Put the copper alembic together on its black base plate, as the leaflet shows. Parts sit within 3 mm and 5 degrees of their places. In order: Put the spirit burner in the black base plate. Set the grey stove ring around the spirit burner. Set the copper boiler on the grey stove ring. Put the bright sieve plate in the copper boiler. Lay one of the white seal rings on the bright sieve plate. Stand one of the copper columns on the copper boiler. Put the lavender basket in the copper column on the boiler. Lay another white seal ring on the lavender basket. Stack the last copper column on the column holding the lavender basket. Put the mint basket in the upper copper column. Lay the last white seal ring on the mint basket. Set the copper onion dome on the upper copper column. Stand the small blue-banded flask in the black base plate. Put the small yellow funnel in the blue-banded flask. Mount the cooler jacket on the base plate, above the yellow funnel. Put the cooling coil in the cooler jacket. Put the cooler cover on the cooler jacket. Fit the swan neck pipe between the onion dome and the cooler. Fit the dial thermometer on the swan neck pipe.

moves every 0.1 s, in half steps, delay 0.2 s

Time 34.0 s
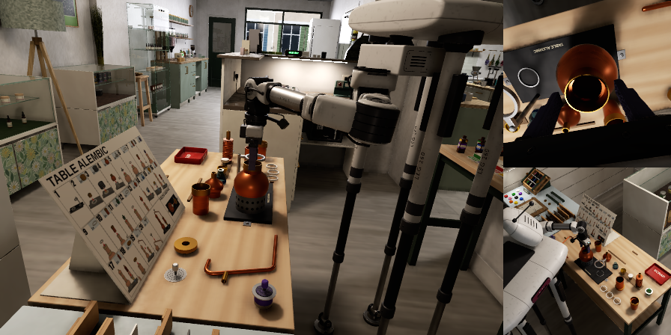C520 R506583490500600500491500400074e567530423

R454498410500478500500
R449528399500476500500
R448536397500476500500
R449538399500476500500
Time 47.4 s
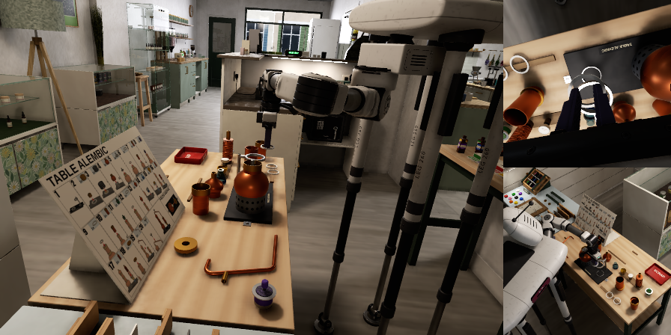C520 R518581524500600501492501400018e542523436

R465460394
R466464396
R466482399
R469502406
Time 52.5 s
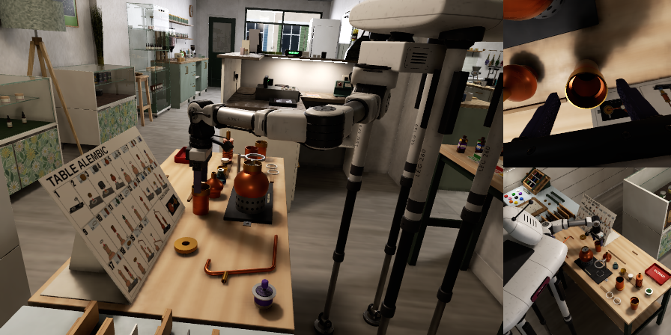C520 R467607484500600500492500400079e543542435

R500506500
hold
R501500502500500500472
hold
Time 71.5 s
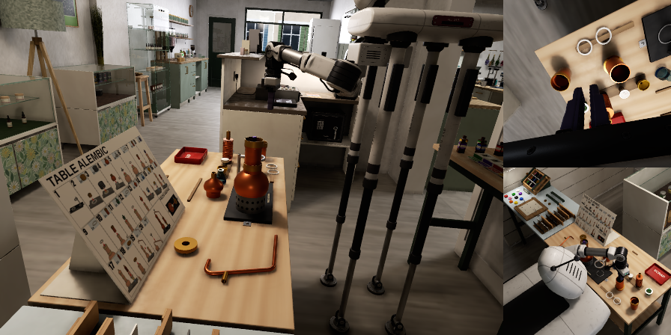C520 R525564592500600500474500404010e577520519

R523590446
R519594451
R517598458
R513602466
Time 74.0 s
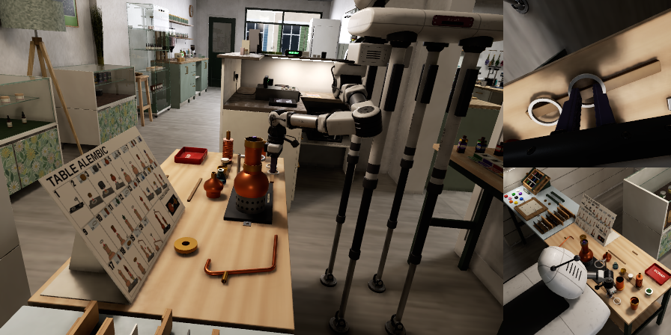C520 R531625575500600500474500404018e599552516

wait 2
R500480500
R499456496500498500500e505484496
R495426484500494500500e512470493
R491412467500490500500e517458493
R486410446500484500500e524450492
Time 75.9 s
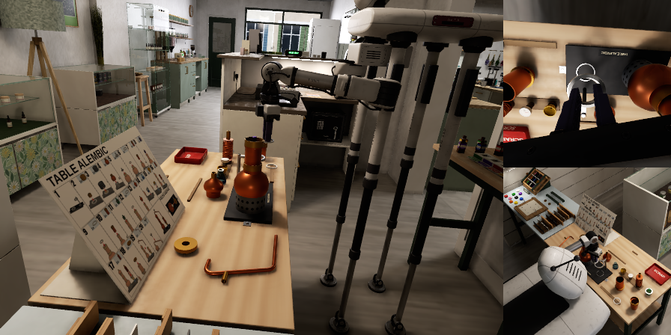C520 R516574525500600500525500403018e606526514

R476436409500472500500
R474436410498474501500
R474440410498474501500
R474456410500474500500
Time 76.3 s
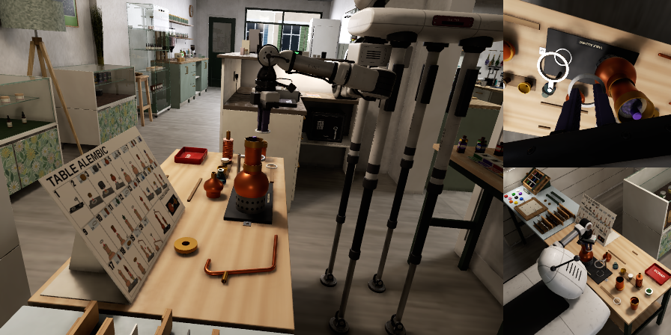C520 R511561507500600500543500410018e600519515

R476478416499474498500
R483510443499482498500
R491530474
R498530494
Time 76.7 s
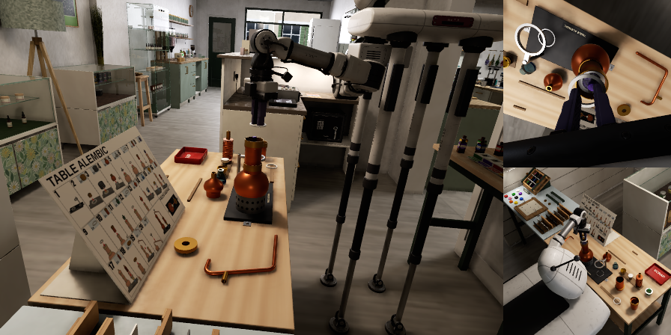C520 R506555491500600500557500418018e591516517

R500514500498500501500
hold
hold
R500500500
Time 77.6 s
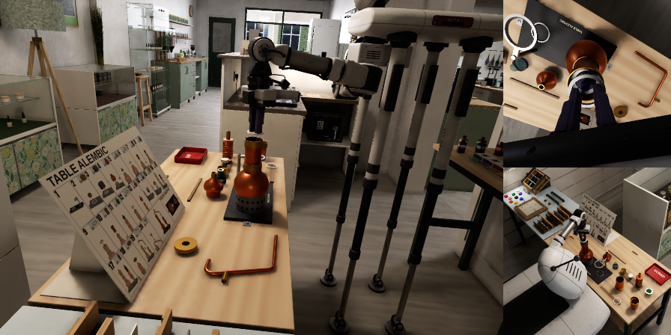C520 R505561490500600500558500418018e591519516

R500528500
R500528500
R500528500
R500520500
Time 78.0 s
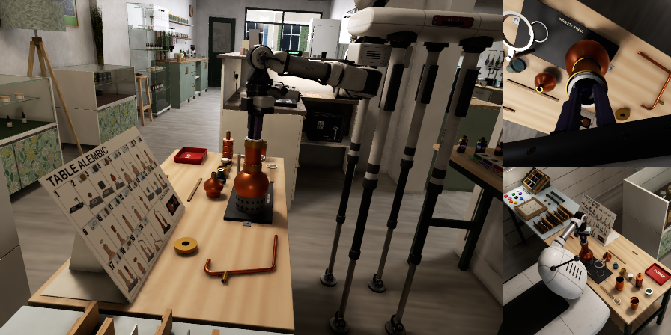C520 R505566490500600500558500418018e591521516

hold
hold
R500500500500500500497
hold
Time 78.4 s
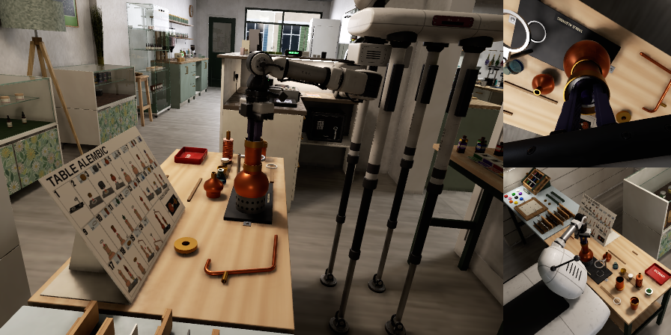C520 R505569490500600500558500418018e591523515

hold
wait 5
R500478500
R501456504500500500540
R503440525500500500540
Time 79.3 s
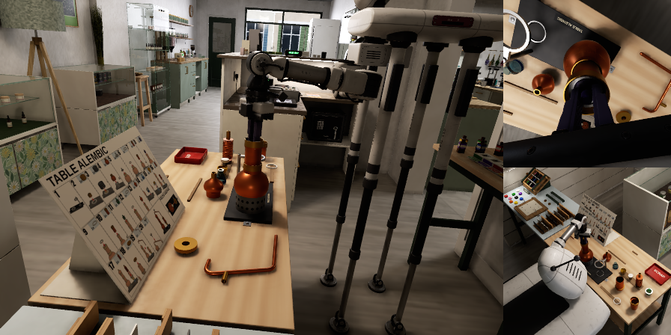C520 R505569490500600500558500418015e591522516

R505444551500500500540
R507470581500500500540
R510504602500500500540
R511526613500500500540
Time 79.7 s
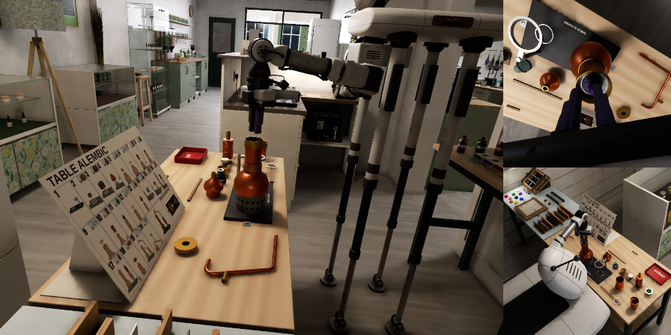C520 R505558497500600500558500418032e594517516

R512530615
R510530616
R512530615
R509530615e498518497
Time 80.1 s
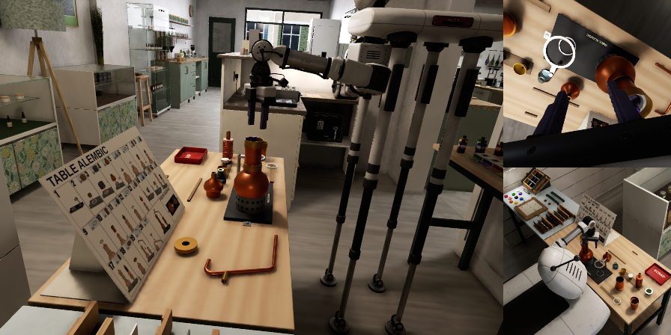C520 R508563519500600499558499418061e598519515

R509528615
R509528615
R512530615
R512530615
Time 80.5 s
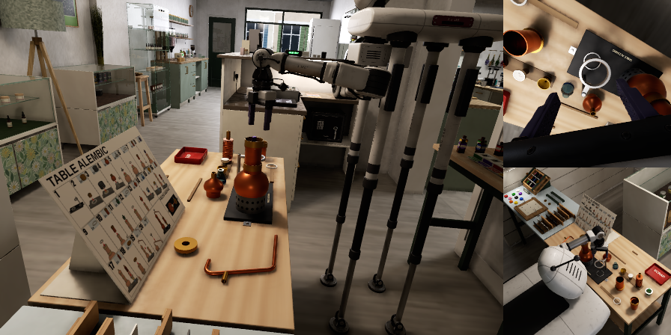C520 R510568542500600499558499418080e596521515

R512528615
R509528615
R511528613
R511528613
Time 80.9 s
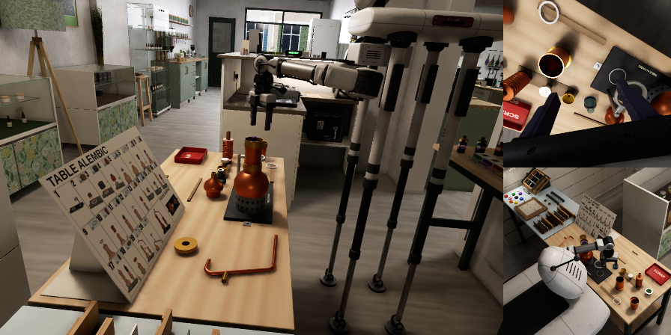C520 R513575568500600499558499418080e588522516

R511528613
R509528615
R510528616503502500500
R512528615
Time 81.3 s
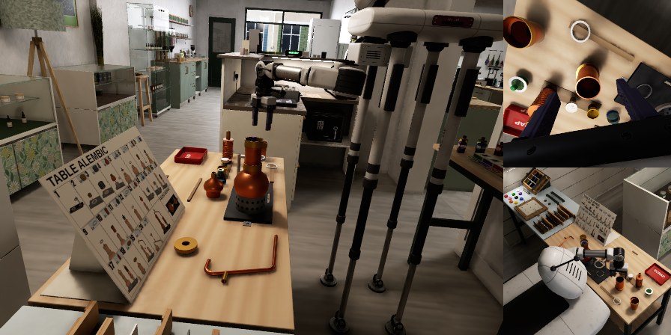C520 R516580587500600499558499418080e573522520

R512530612
R510544602
R508558586
R504562554
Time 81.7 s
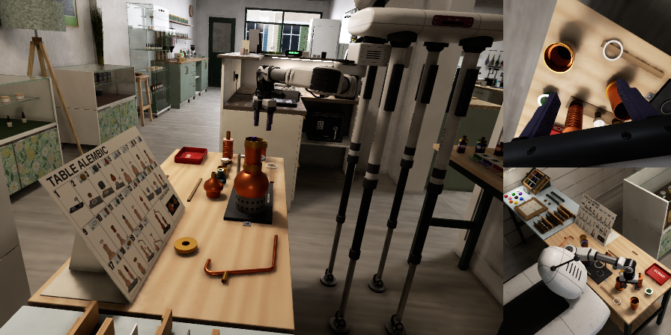C520 R518586610500600499557499418080e555523529

R503552525
R501532504
R500512500
hold
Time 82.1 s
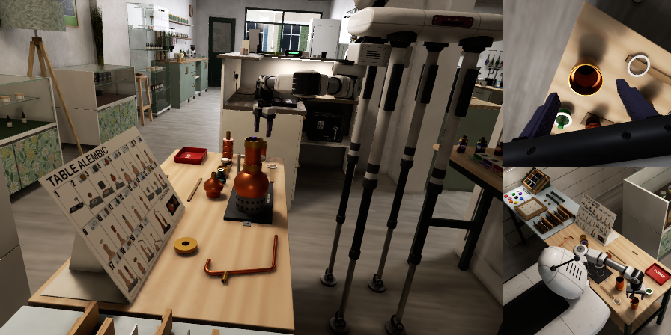C520 R519597619500600499557499418080e548528534

hold
R497512500
R497526500
R497540500
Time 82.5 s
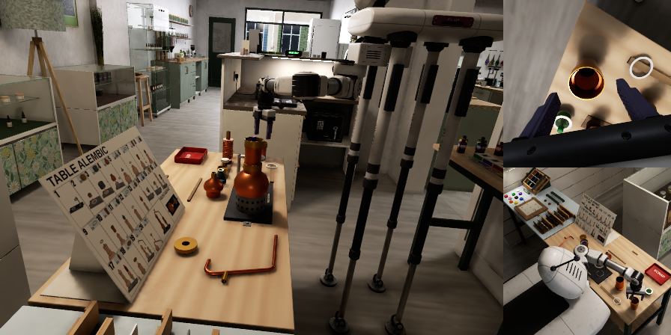C520 R519599619500600500557500418080e548528534

R500544500e497532500
R500542500e497526500
R500532500e498522504
R498518501e497506502
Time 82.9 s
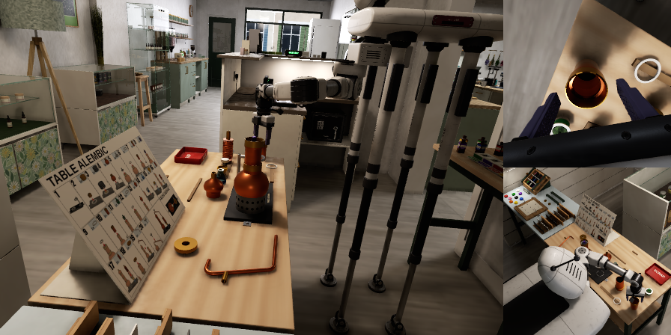C520 R519607619500600500557499418080e547533534

Re498502501
R500500500
R500498500500500500472
hold
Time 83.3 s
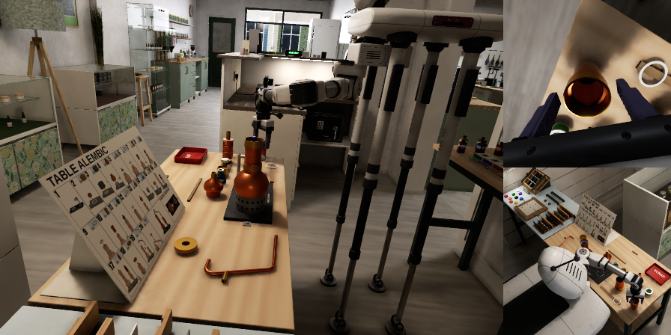C520 R519609620500600499557500418080e547534535

R500500500
hold
hold
hold
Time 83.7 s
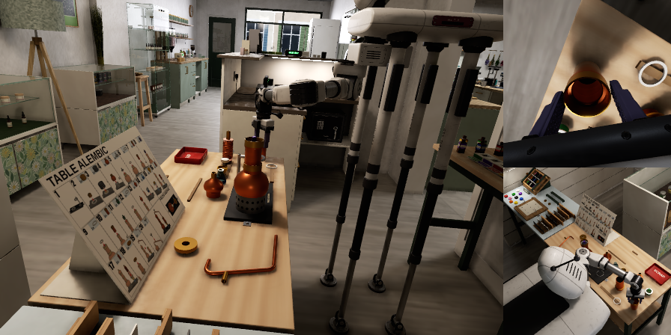C520 R519609620500600499557500418058e547534535

hold
R500500500500500500492
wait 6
R500478500
R500454497
R499422491
R500402483
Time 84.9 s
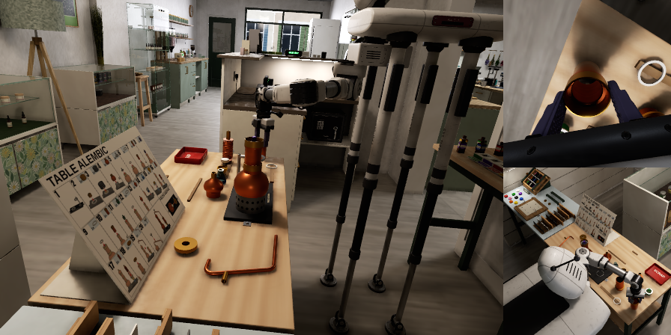C520 R519605619500600499557500418057e547532534

R496392468e536448479
R496396454e549456472
R493408433
R492420417
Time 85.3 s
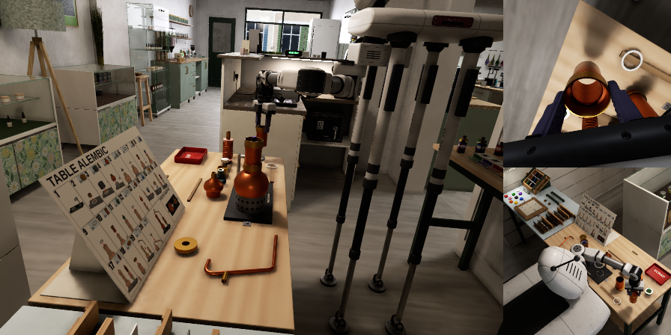C520 R518585614500600500557500418057e554522530

R492436404
R490448398
R488460392
R489464389
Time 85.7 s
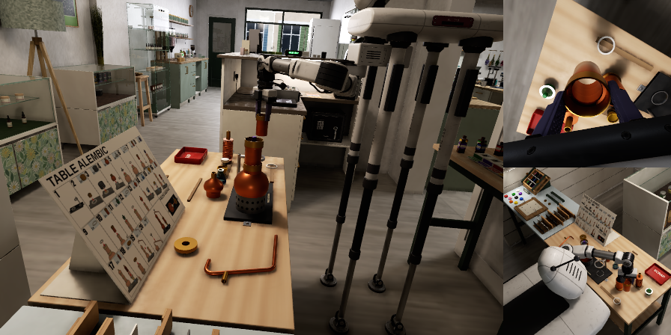C520 R516571596500600500557500418057e570518522

R490466388497498500500
R490466388
R490466388
R489466389e557478493
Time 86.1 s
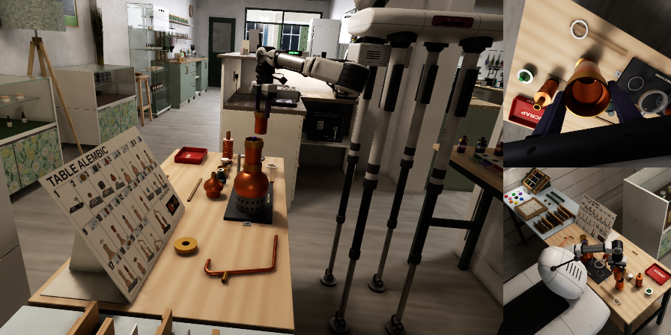C520 R514563571500600500558500418057e584518517

R490464391e552462500
R490464391e543468501
R489464389
R489466389
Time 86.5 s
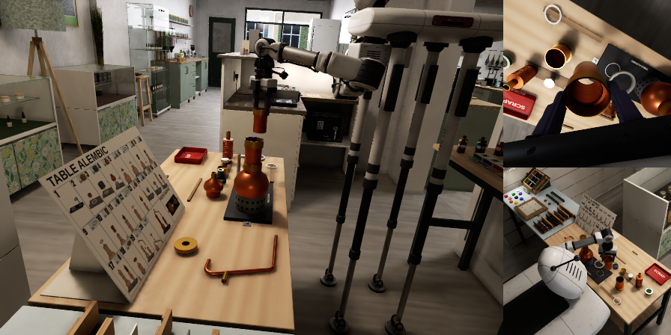C520 R511556549500600500558500418057e594513517

R490466388e517466507
R489466389e511460509
R490464388e500472507
R490466391e491490504
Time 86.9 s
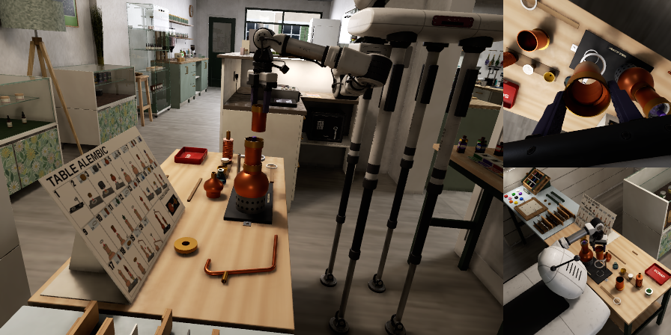C520 R509549527500600500558500418057e598508518

R489466389
R489466389
R490468391
R490472398
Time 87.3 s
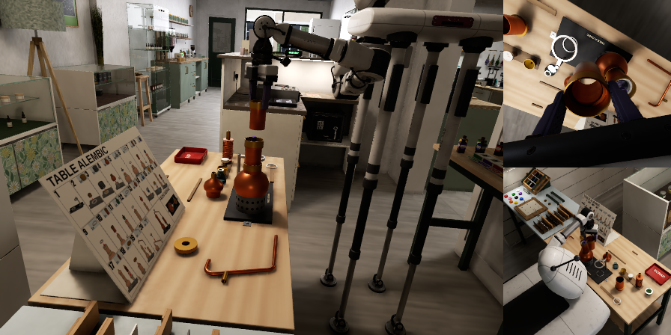C520 R507543507500600500558500418057e594507519

R492492424
R494512455
R496516481
hold
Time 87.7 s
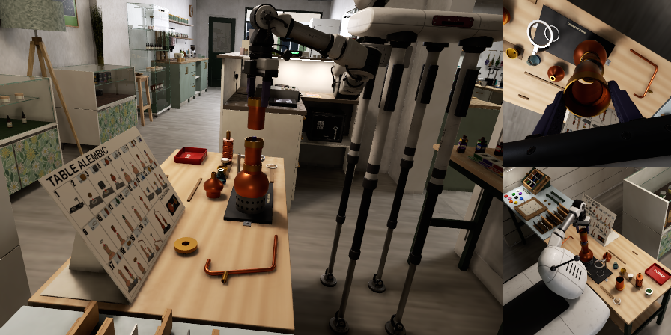C520 R505541491500600500558500418057e588507519

R498500501
hold
hold
R500508500
R498514501
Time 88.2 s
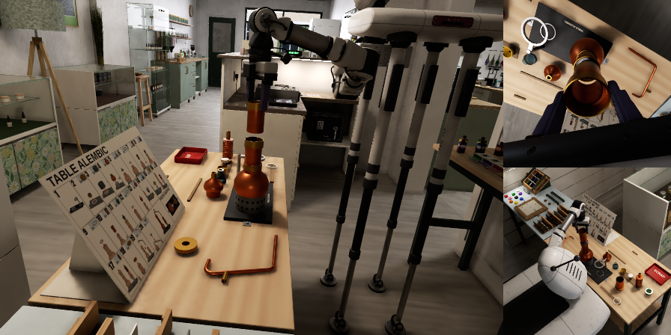C520 R505542490500600499558500418057e588507519

R498520501
R498522501
R500524500
R502526499
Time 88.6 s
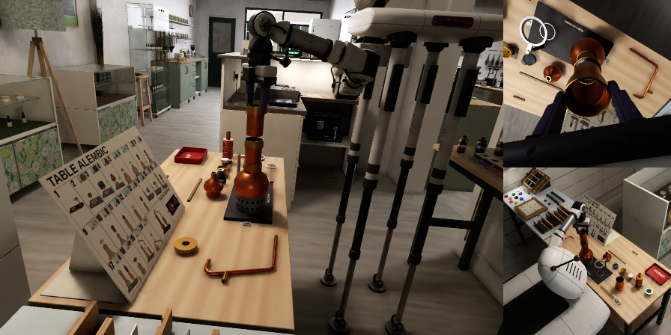C520 R504545491500600499558500418057e589509519

R502524499
R500522500500500500517
R500512500
hold
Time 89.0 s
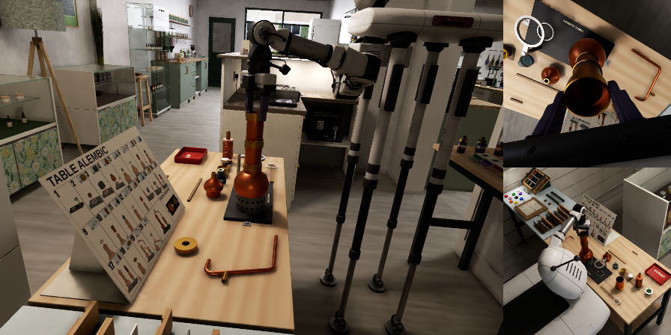C520 R505550490500600499558500418057e590511518

hold
hold
hold
R500478500
R499452506500500500462
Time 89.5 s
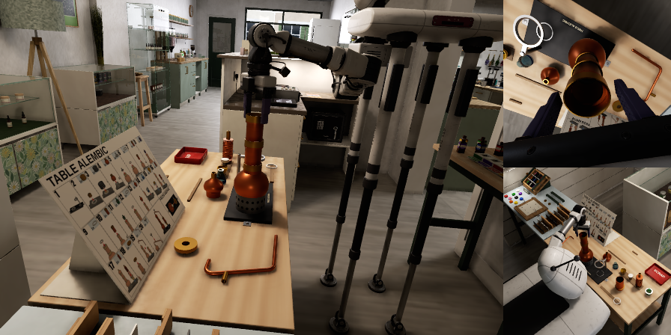C520 R505551490500600499558500418074e590512518

R495428524
R491428549
R485462578
R481508600
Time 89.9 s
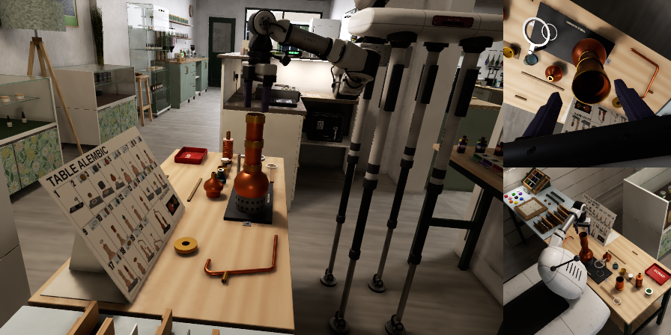C520 R504539495499600499558500418074e588506520

R478538610
R478544612
R478544612
R478544612
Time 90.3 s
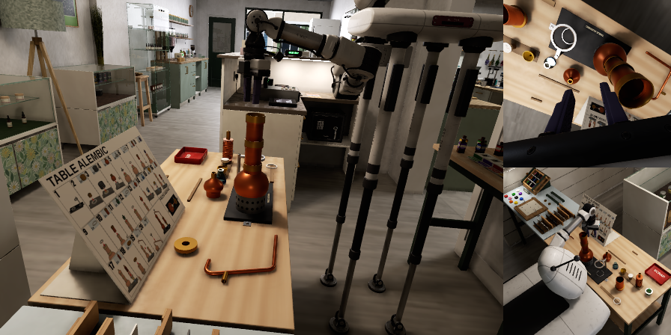C520 R500543516500600499558499418036e589506519

R477546611
R478546610
R480544611e463504507
R480544611
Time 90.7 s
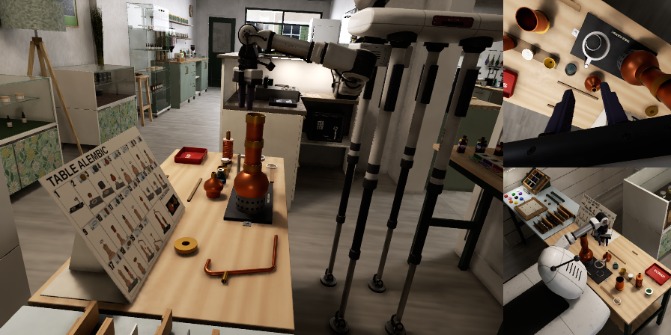C520 R496554541500600499558499418036e584509520

R478544612
R477546611
R478546610
R478544610
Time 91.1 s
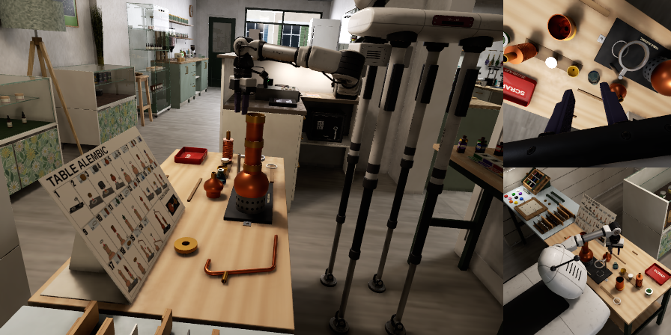C520 R492562561500600499558499418036e574510522

R478544610
R478544612
R480546611
R480544611
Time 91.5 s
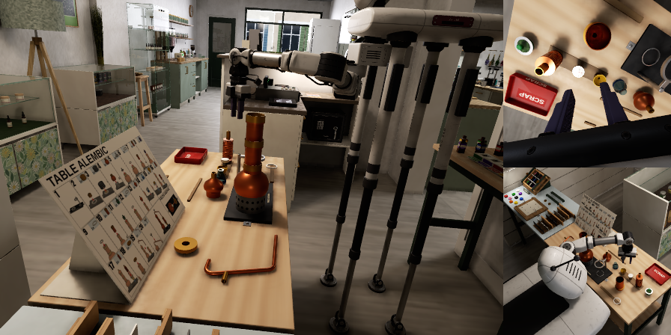C520 R488571583500600499558499419036e561513528

R478546610
R478548610503502500500
R479558604
R483570592
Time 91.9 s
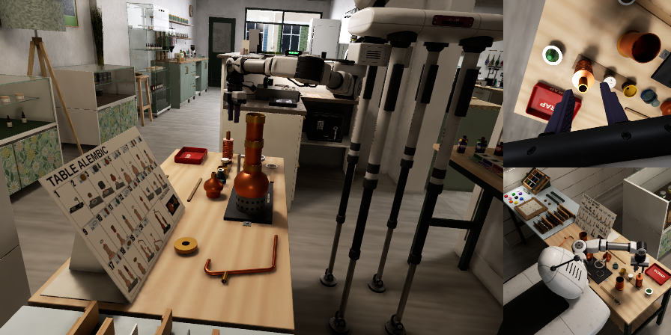C520 R484581608500600499557499418036e545516538

R486588572
R490598551
R494586526
R498564511
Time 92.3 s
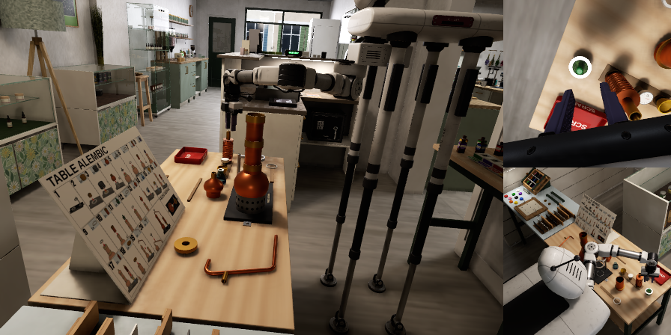C520 R482597620500600499557499418036e535524547

R501534502
hold
hold
hold
